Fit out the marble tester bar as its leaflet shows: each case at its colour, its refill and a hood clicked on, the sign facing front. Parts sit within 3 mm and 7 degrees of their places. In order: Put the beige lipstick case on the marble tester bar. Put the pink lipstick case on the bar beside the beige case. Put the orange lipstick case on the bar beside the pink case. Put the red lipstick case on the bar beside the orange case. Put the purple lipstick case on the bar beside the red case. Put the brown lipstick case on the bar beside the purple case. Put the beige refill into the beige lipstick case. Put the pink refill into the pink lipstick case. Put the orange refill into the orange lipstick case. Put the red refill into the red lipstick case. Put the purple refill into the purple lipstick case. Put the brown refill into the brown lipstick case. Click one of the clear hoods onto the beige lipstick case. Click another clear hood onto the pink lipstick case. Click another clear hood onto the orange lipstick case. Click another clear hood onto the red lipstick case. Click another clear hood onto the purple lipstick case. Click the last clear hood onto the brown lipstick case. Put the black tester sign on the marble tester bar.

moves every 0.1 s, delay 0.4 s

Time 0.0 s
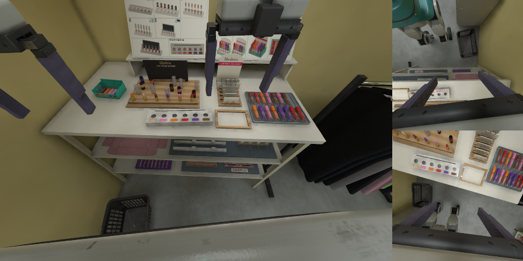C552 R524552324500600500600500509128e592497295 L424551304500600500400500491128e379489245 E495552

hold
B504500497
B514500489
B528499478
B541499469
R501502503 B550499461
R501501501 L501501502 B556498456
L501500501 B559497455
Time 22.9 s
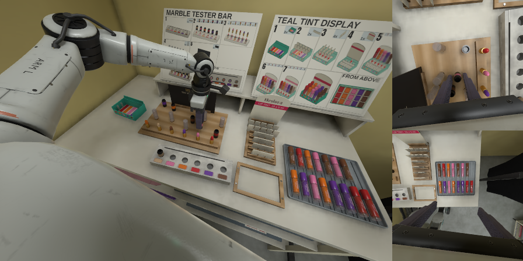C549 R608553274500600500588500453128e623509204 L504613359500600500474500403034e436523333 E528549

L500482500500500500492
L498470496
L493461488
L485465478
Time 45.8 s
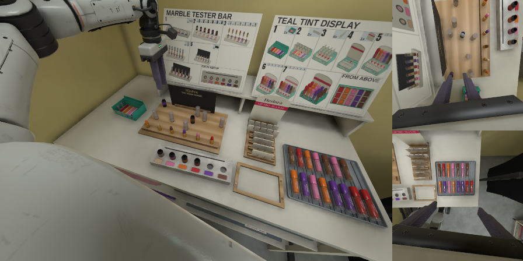C549 R608553274500600500588500453128e623509204 L459582393500600499475499403034e422516329 E528549

L501519500
L500510500
L500504500
hold
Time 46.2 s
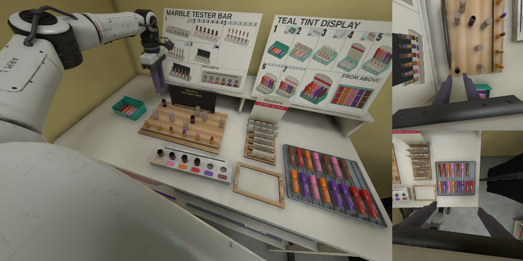C549 R608553274500600500588500453128e623509204 L456595399500600499475499403034e425522331 E528549

hold
hold
L500507500
L501515500
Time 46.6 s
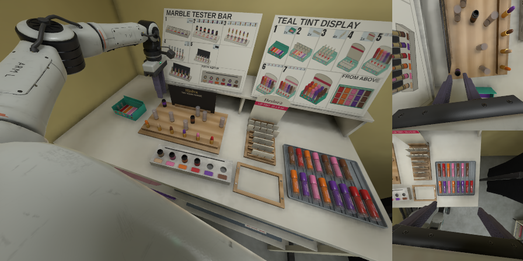C549 R608553274500600500588500453128e623509204 L456600399500600500475500403034e425524331 E528549

L501522500
L501525500
L500521500
L499513500
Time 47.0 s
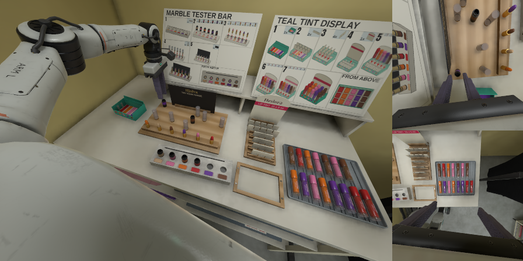C549 R608553274500600500588500453128e623509204 L456603399500600500475500403034e425525331 E528549

L500506500
hold
hold
L499500500500500500479
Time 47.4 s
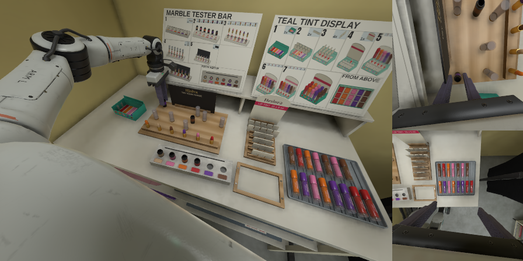C549 R608553274500600500588500453128e623509204 L456612399500600500475499403034e426530332 E528549

hold
hold
hold
hold
hold
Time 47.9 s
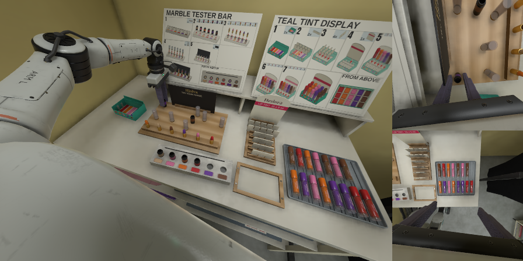C549 R608553274500600500588500453128e623509204 L456613399500600500475500403034e425530332 E528549

L500498500
L501487500
L501473500
L501460498e496479496
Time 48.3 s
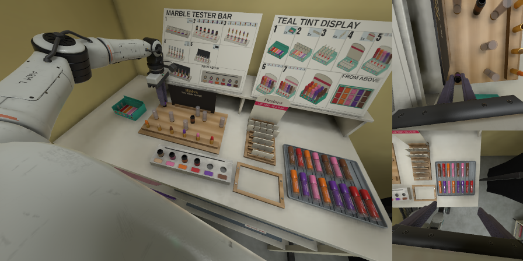C549 R608553274500600500588500453128e623509204 L456613399500600500475500403021e425530332 E528549

L504454492e493475494
L512461479
L520474467
L525489459
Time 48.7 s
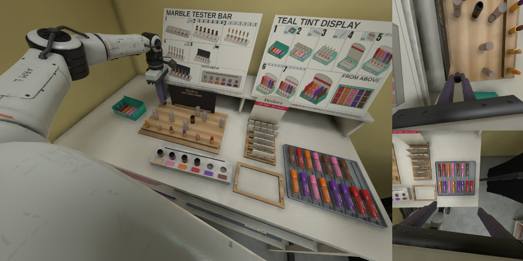C549 R608553274500600500588500453128e623509204 L456607399500600500475500403020e425528332 E528549

L527499456
L527503455
L528504454
L529504454e497494497
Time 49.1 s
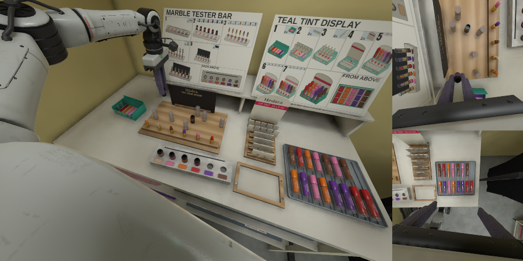C549 R608552274500600500588500453128e623509204 L461590390500600501475501403020e419517328 E528549

L528504454e502492499
L528503454
L528503454
L528503455
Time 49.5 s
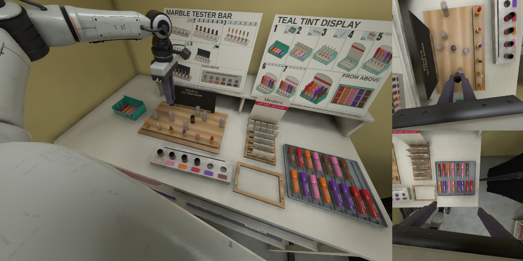C549 R608552274500600500588500453128e623509204 L475591368499600501475501403020e413514325 E528549

L528503455
L527504455e520491504
L527503455e524491504
L528503455e528491504
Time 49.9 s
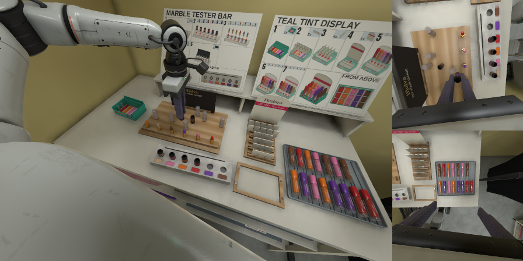C549 R608553274500600500588500453128e623509204 L486592350499600500475500403020e416513326 E528549

L528504455e533491503
L526507456
L524512460
L516519474
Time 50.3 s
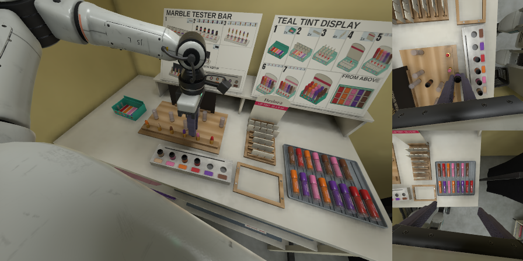C549 R608553274500600500588500453128e623509204 L498593330499600500475500403020e425509328 E528549

L507524487
L502520496
L501512499
L500505500
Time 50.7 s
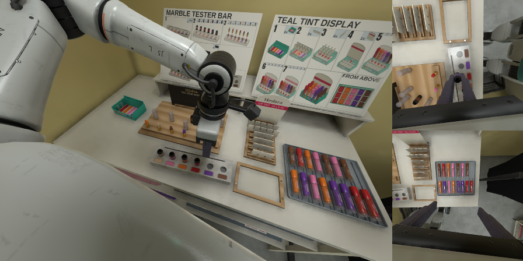C549 R608552274500600500588500453128e623509204 L510597310499600500475500403020e441506329 E528549

hold
hold
hold
hold
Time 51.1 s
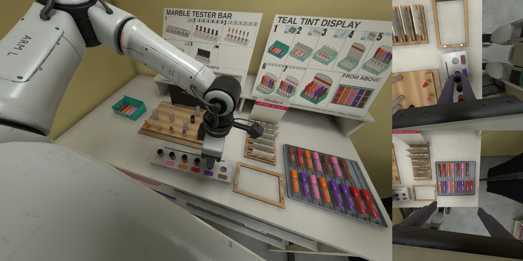C549 R608552274500600500588500453128e623509204 L512605307500600500475500403020e446510330 E528549

L499500501502500506500
L498499501504500513500
L498499501505501516500
L498499501505501516500
L498499500503500512500
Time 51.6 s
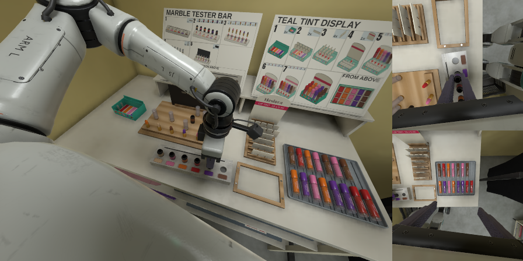C549 R608552274500600500588500453128e623509204 L511605307499600500475500403020e448510330 E528549

L499499500502500507500
hold
hold
hold
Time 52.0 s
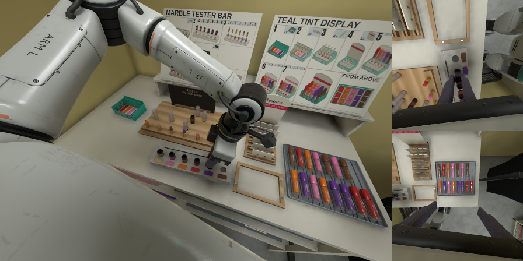C549 R608552274500600500588500453128e623509204 L510605307478597506474500403020e461509328 E528549

hold
L500500500
hold
hold
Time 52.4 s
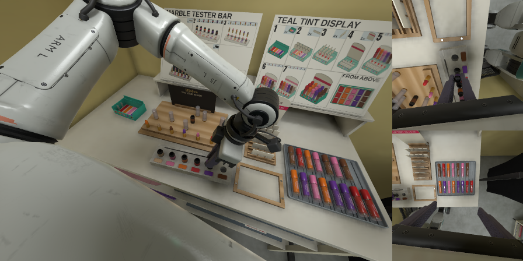C549 R608552274500600500588500453128e623509204 L510605307472596508474500403020e466509327 E528549

L501501500498500494500e486497503
L502501500496500487500
L501501499495499484500
L502501499495500484500
L502500499497500488500
L501500499498500493500
L501500500
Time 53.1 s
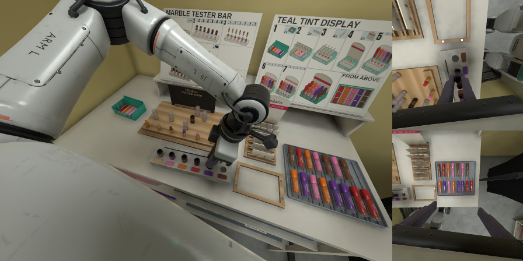C549 R608552274500600500588500453128e623509204 L511605307481598505474500403020e459508328 E528549

hold
hold
hold
hold
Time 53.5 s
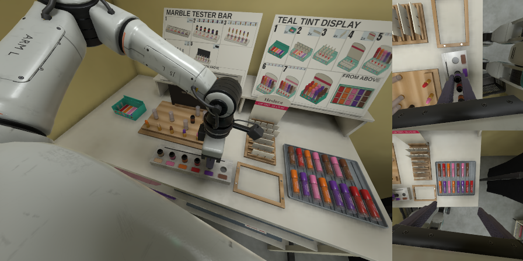C549 R608552274500600500588500453128e623509204 L511605307500600500474500403020e446510330 E528549

hold
L500502500
L501504500
L501505500
L500505500
L499505500
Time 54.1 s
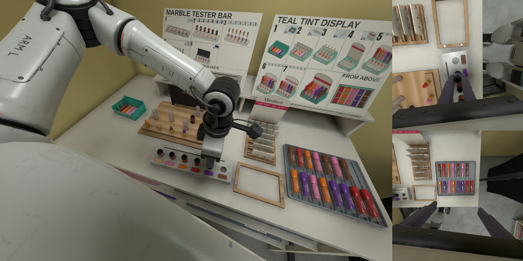C549 R608552274500600500588500453128e623509204 L511605307500600500474500403020e446510330 E528549

L499506500
L500506500
L500506500
L500505500
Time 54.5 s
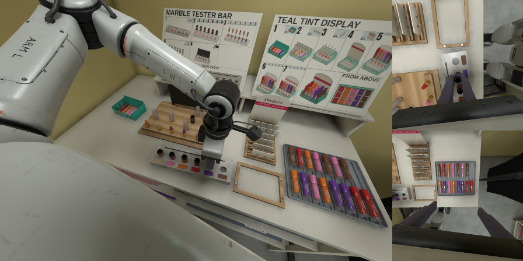C549 R608552274500600500588500453128e623509204 L512607307500600500474500403020e446511331 E528549

L500505500
hold
hold
L500500500500500500513
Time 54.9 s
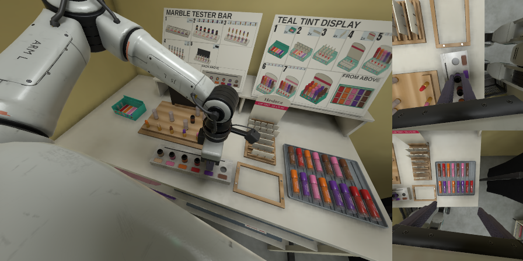C549 R608552274500600500588500453128e623509204 L511610307500600500474500403020e447513331 E528549

hold
hold
hold
hold
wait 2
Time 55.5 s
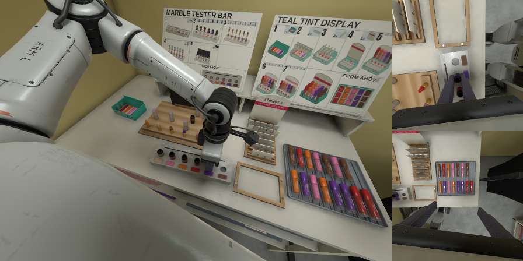C549 R608552274500600500588500453128e623509204 L511611307500600500474500403020e447513331 E528549

L500492500
L500479501
L497469509e487483495
L494465522
L490473536
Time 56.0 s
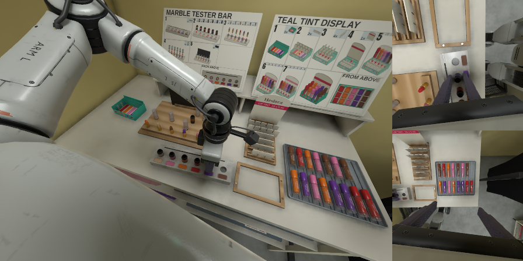C549 R608552274500600500588500453128e623509204 L511611307500600500474500403033e447512331 E528549

L487488546
L486498551
L485501551
L485502551
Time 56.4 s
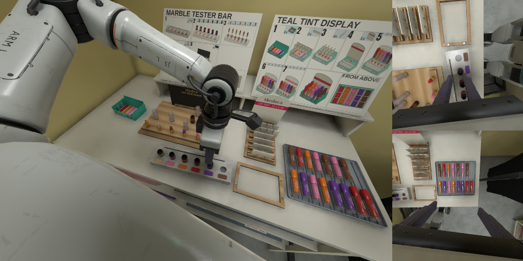C549 R608552274500600500588500453128e623509204 L510599312500600500474500403033e441507330 E528549

L485502552e491505500
L486501552
L487501551
L487502546
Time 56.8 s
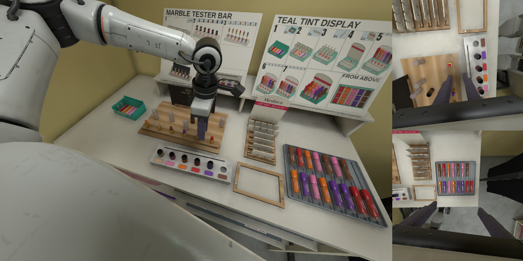C549 R608552274500600500588500453128e623509204 L504596333500600499474499403033e431511330 E528549

L489503539
L494506525
L498510510
L500509502
